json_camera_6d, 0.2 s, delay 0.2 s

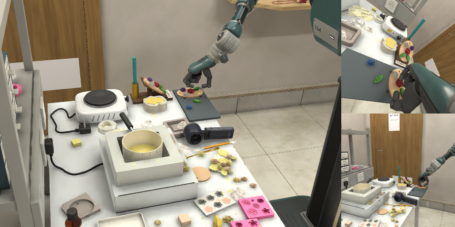R 107 -100 1692, -2 86 51, -100 -4 2, 17, tips 17 24 106, 18 69 108, 6 44 74, -10 40 66, -21 39 60. Base. Camera 831, 2 -85 -52
{"arm": {"position": [0.107, -0.100, 1.692], "rotation": [-0.039, 0.513, -0.858, -0.999, -0.036, 0.024], "gripper": 0.017, "thumb": [0.017, 0.024, 0.106], "index": [0.018, 0.069, 0.108], "middle": [0.006, 0.044, 0.074], "ring": [-0.010, 0.040, 0.066], "little": [-0.021, 0.039, 0.060]}, "base": [0.000, 0.000, 0.000]}

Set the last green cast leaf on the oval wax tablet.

{"arm": {"position": [0.106, -0.085, 1.671], "rotation": [0.437, 0.464, -0.771, -0.899, 0.208, -0.385], "gripper": 0.017, "thumb": [0.017, 0.024, 0.106], "index": [0.018, 0.069, 0.108], "middle": [0.006, 0.044, 0.074], "ring": [-0.010, 0.040, 0.066], "little": [-0.021, 0.039, 0.059]}, "base": [0.000, 0.000, 0.000]}
